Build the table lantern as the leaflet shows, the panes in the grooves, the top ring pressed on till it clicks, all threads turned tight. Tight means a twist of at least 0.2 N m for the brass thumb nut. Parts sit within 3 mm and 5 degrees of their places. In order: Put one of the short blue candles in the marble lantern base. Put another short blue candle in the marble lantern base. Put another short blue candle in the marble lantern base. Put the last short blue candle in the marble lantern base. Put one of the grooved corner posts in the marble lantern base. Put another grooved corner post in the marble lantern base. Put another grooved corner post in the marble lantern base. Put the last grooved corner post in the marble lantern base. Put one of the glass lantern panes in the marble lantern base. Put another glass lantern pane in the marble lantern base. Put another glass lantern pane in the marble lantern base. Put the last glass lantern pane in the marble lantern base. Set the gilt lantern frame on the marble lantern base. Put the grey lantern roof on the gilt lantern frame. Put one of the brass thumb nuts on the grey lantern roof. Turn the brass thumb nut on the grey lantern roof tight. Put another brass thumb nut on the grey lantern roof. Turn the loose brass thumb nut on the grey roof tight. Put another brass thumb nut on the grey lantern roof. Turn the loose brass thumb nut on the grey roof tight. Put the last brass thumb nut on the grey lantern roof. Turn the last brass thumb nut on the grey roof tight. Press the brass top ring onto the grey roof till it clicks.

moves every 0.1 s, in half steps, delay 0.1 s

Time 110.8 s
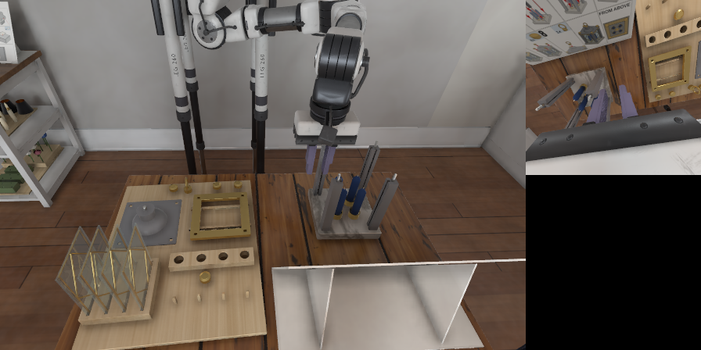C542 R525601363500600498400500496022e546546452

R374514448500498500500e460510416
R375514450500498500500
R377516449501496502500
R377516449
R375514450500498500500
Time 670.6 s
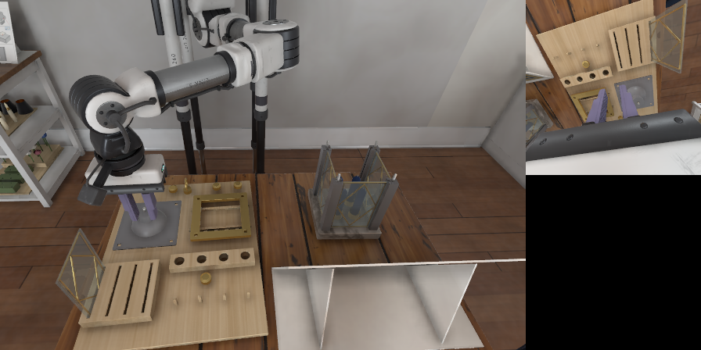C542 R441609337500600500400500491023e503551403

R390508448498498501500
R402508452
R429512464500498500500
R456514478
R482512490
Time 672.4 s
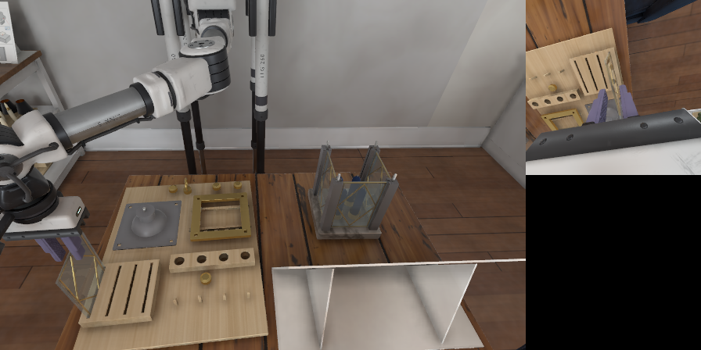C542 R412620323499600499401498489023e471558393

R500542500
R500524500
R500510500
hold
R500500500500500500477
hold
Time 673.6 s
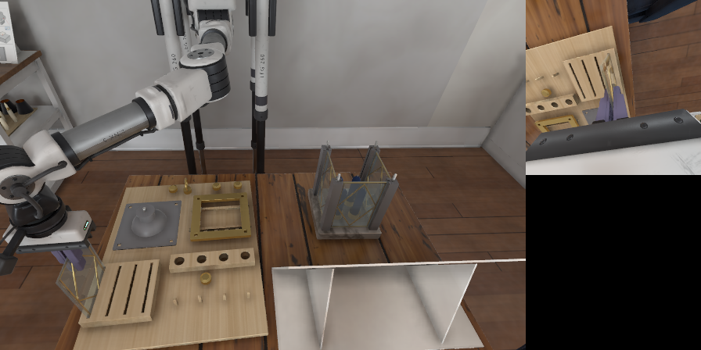C542 R412627323499600498401499489003e470562393

R501494502500500500500
R501490502
R500486500
R500484500
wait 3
R499484503
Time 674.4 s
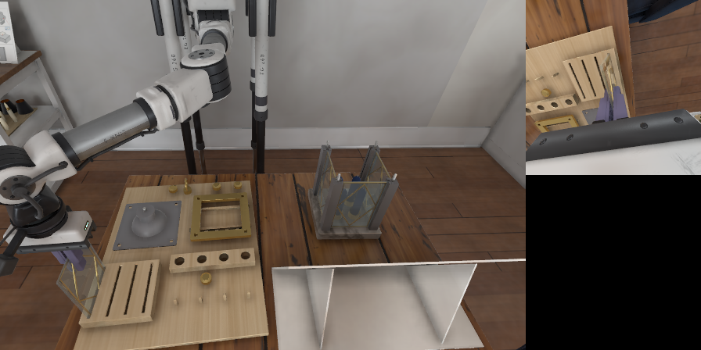C542 R413627323499600499401499489003e471562393

hold
hold
hold
hold
R501486502
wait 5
R499486503
hold
hold
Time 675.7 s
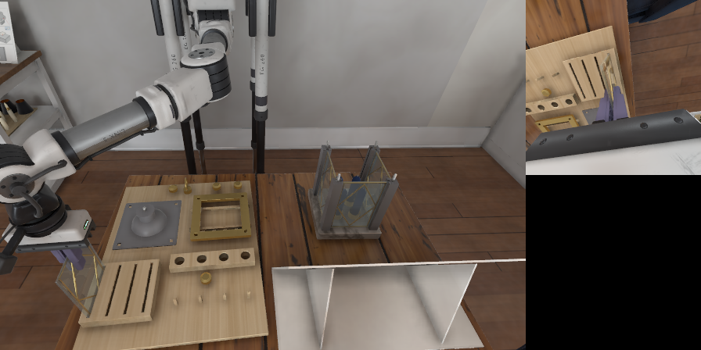C542 R412627323499600499401499489003e471562393

hold
hold
hold
hold
hold
hold
hold
hold
hold
hold
hold
hold
hold
hold
hold
R501486502
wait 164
R501486502
hold
hold
hold
hold
hold
hold
hold
hold
hold
hold
hold
hold
hold
hold
hold
hold
hold
hold
hold
hold
hold
hold
hold
hold
hold
hold
hold
hold
hold
hold
hold
hold
hold
hold
hold
hold
hold
hold
hold
hold
hold
hold
hold
hold
hold
hold
hold
hold
hold
hold
hold
hold
hold
hold
hold
hold
hold
hold
hold
hold
hold
hold
hold
hold
hold
R501484502
hold
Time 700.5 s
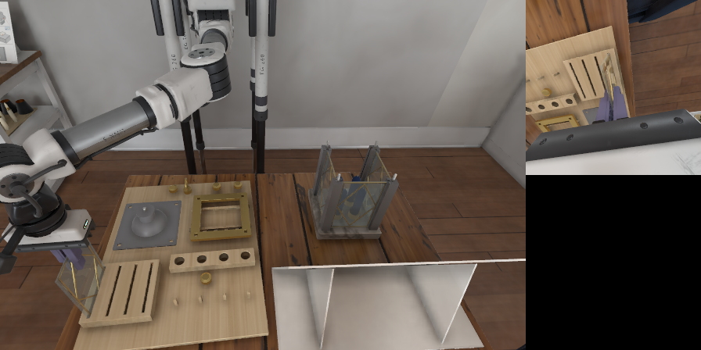C542 R412627323499600499401499489003e471562393

hold
hold
R498488501
hold
hold
hold
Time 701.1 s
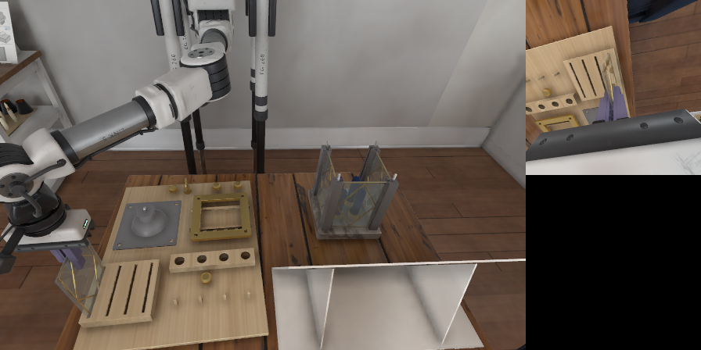C542 R412626323499600499401499489003e471562393

R501486502
hold
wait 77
R501484502
hold
hold
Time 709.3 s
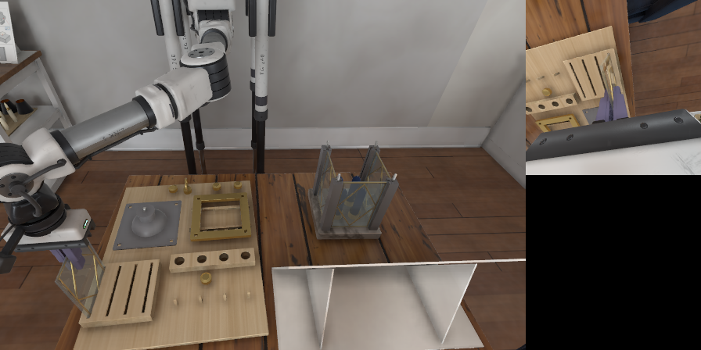C542 R413626323499600499401499489003e471562393

hold
hold
hold
hold
hold
hold
hold
hold
hold
hold
hold
hold
hold
hold
hold
hold
hold
hold
hold
hold
R499488503
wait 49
R500486500
hold
hold
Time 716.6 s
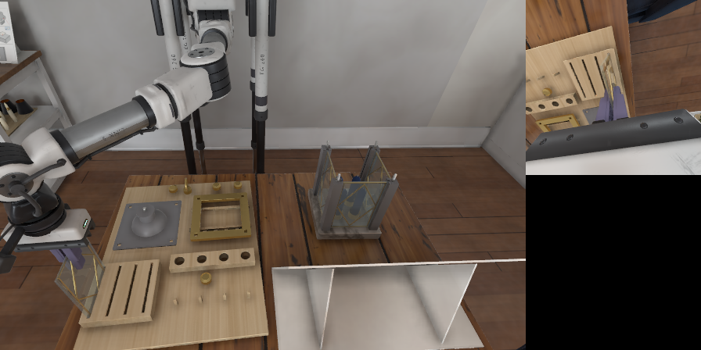C542 R412626323499600499401499489003e471562393

hold
hold
hold
hold
hold
hold
hold
hold
hold
hold
hold
hold
hold
hold
hold
hold
hold
hold
hold
hold
R501486502
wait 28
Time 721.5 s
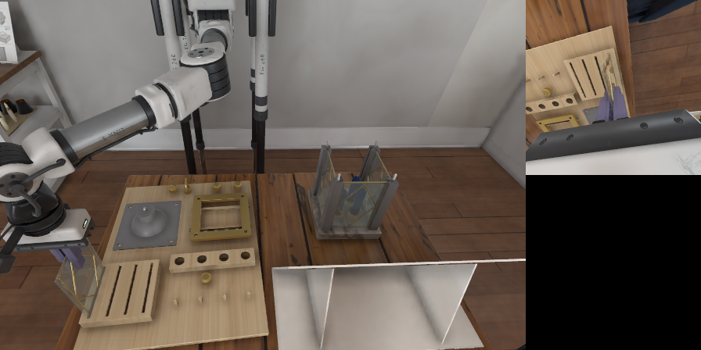C542 R412626323499600499401499489003e471562393

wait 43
R499484503
hold
hold
hold
R500488500
hold
hold
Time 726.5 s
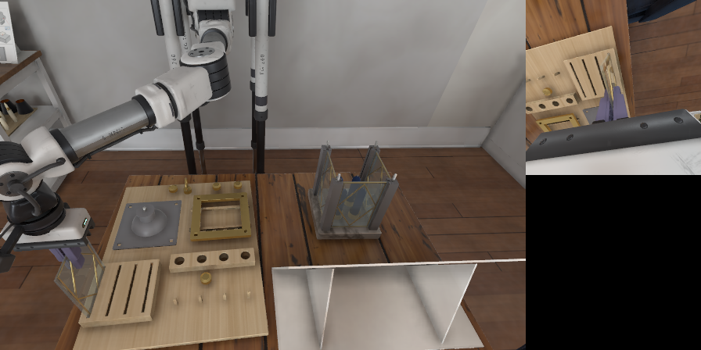C542 R412626323499600499401499489003e471561393

hold
hold
hold
hold
hold
hold
hold
hold
hold
hold
hold
hold
hold
hold
hold
hold
hold
hold
hold
hold
hold
hold
hold
hold
R501486502
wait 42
R499484503
hold
hold
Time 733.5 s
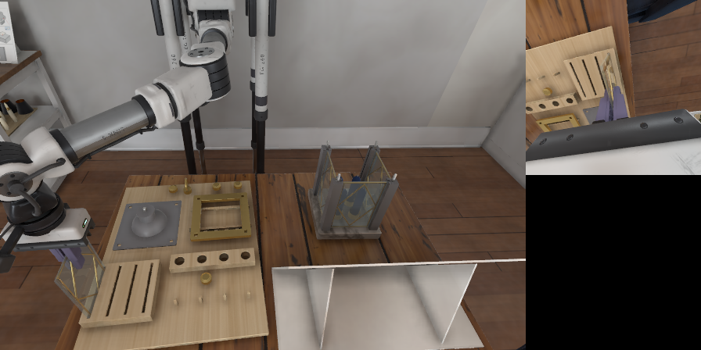C542 R412626323499600499401499489003e471561393

hold
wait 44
R500486500
hold
hold
hold
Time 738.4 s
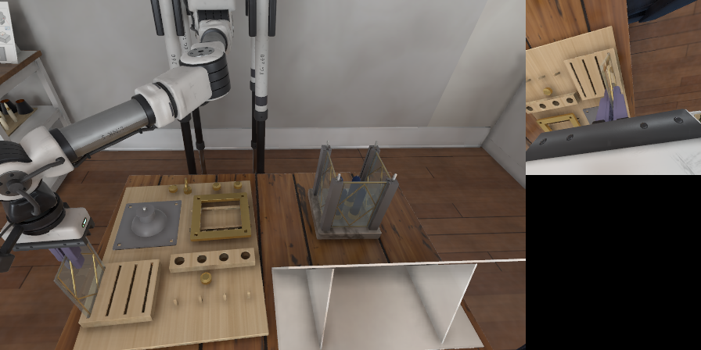C542 R412625323499600499401499489003e470561393

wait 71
R501486502
hold
hold
hold
hold
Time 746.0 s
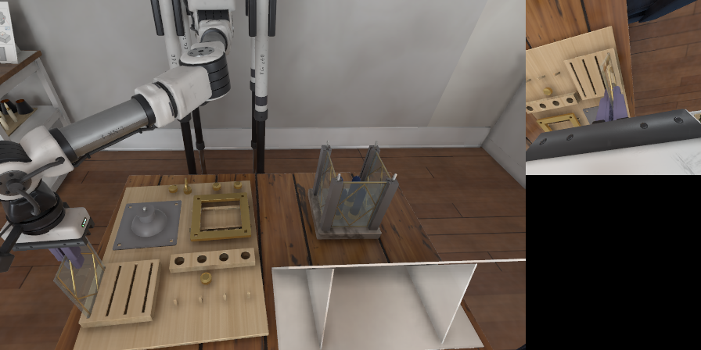C542 R412625323499600499401499489003e471561393

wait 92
R501484502
hold
hold
hold
hold
hold
hold
hold
hold
hold
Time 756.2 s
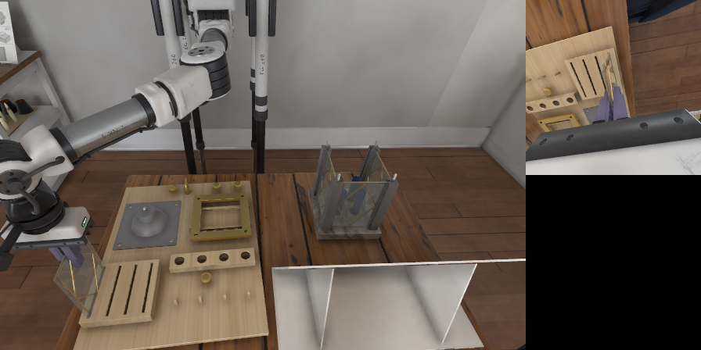C542 R413625323499600499401499489003e471561393

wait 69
R498486501
hold
hold
R501486502
hold
hold
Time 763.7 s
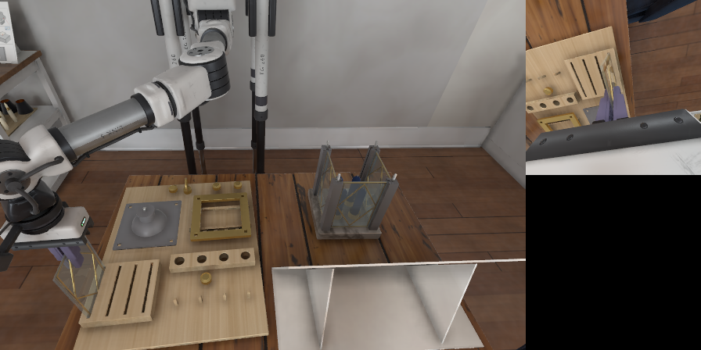C542 R412625323499600499401499489003e470561393

hold
hold
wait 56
R501484502
hold
hold
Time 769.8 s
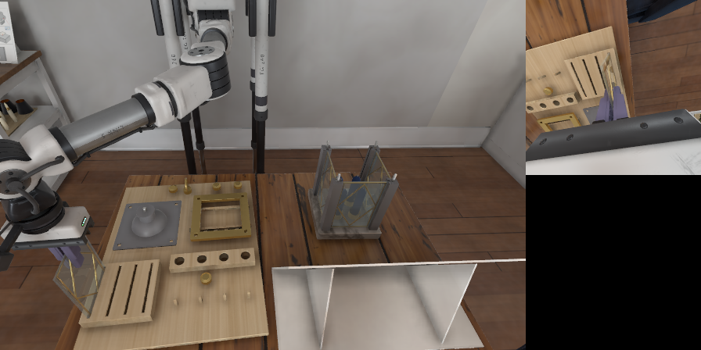C542 R413625323499600499401499489003e471561393

hold
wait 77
R498486501
hold
hold
R501486502
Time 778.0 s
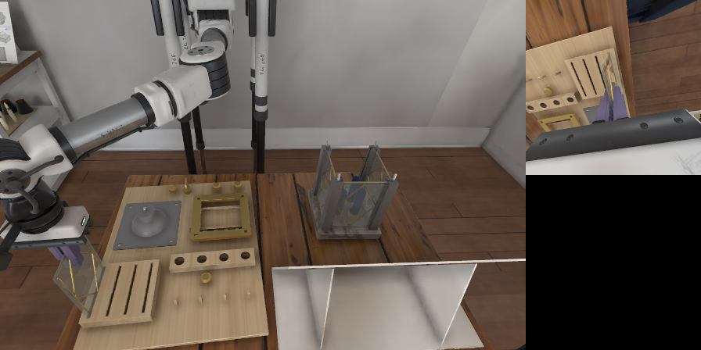C542 R412624323499600499401499489003e470561393

hold
hold
hold
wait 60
R501484502
hold
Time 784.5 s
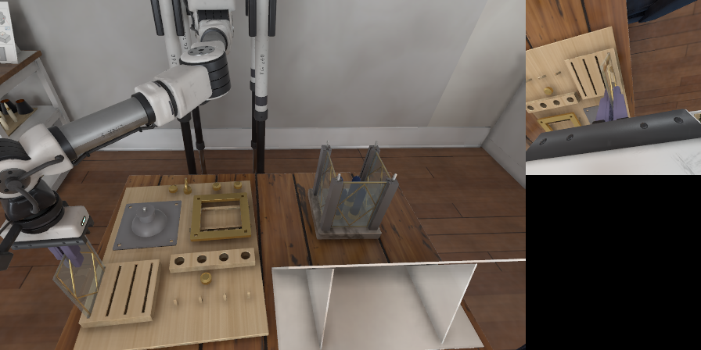C542 R412624323499600499401499489003e471561393

hold
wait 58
R498486501
hold
hold
hold
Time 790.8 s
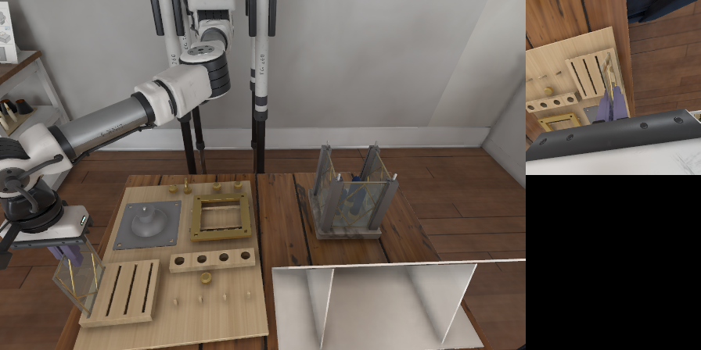C542 R412624323499600499401499489003e470561393

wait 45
R501486502
hold
hold
hold
hold
hold
hold
hold
hold
hold
hold
hold
hold
hold
hold
hold
hold
hold
hold
hold
hold
hold
hold
hold
hold
hold
hold
hold
hold
hold
hold
hold
hold
hold
hold
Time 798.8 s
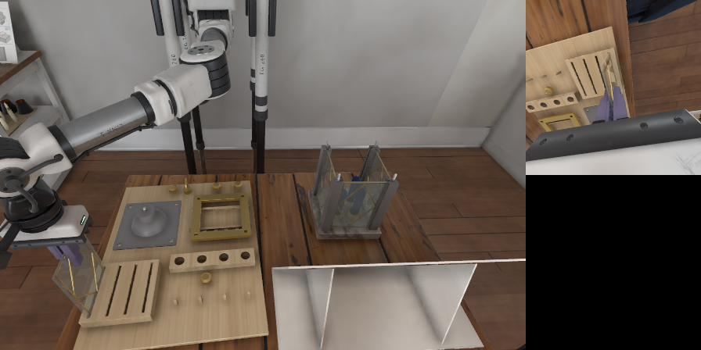C542 R412624323499600499401499489003e471560393

hold
hold
hold
hold
hold
hold
hold
hold
hold
hold
hold
hold
hold
hold
hold
hold
hold
hold
hold
hold
hold
hold
hold
hold
hold
hold
hold
hold
hold
hold
hold
hold
hold
hold
hold
hold
hold
hold
hold
hold
hold
hold
hold
hold
hold
hold
hold
hold
hold
hold
hold
hold
hold
hold
hold
hold
hold
hold
hold
hold
hold
hold
hold
hold
hold
hold
hold
hold
hold
hold
hold
hold
hold
R501484502
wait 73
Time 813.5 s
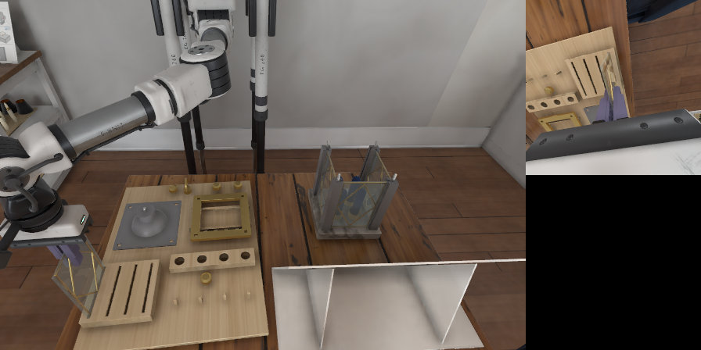C542 R412623323499600499401499489003e471560393

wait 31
R498484501
hold
hold
R501488502
hold
hold
hold
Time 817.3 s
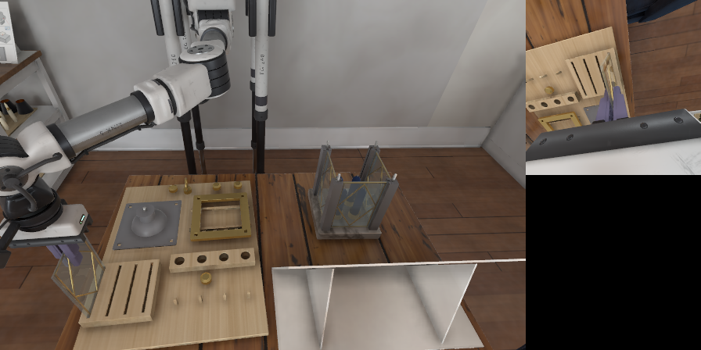C542 R412623323499600499401499489003e471560393

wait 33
R500484500
hold
hold
hold
hold
hold
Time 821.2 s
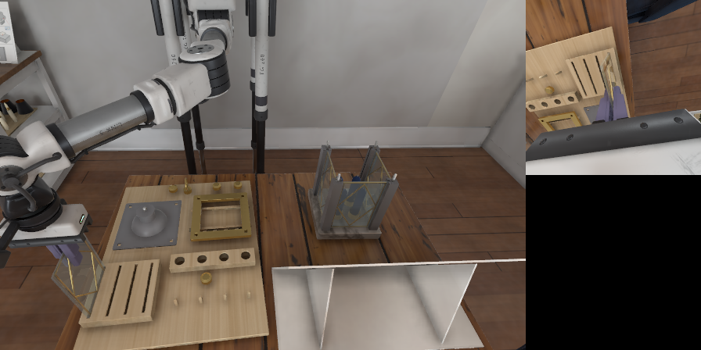C542 R412623323499600499401499489003e470560393

hold
hold
hold
hold
hold
hold
hold
hold
hold
hold
hold
hold
hold
hold
hold
hold
hold
hold
hold
hold
hold
hold
hold
hold
hold
hold
hold
hold
hold
hold
hold
hold
hold
R499486503
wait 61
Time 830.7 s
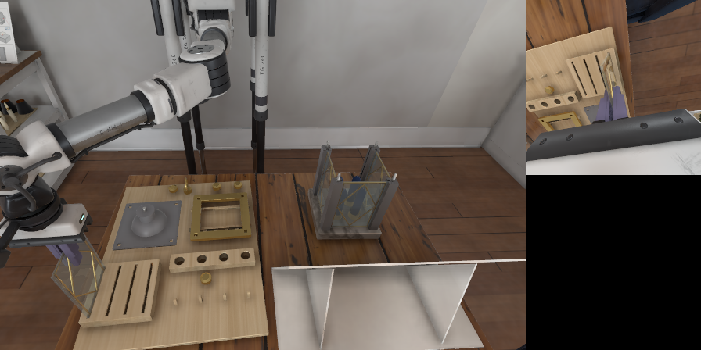C542 R412623323499600499401499489003e471560393

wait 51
R501486502
hold
hold
hold
hold
hold
hold
hold
hold
hold
R500486500
hold
hold
hold
hold
